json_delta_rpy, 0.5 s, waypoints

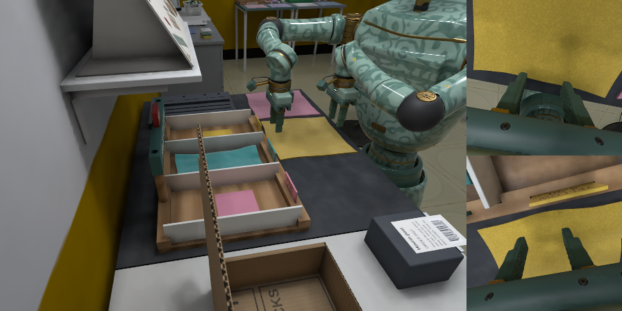R 548 -118 64, 0 -1 -100, -34 -94 1, 49. L 354 -42 63, 0 0 -100, -35 -94 0, 48. Base. Camera 1093 541 522, -41 -71 -57, -86 51 -1

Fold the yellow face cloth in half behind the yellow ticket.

{"right": {"position": {"x": 0.0, "y": -0.2, "z": -46.1}, "rotation": {"roll": 0.1, "pitch": -0.1, "yaw": -0.5}}, "left": {"position": {"x": -0.3, "y": -0.3, "z": -45.1}}, "base": {"forward": -0.2, "left": -0.2, "turn_left": 0.0}}
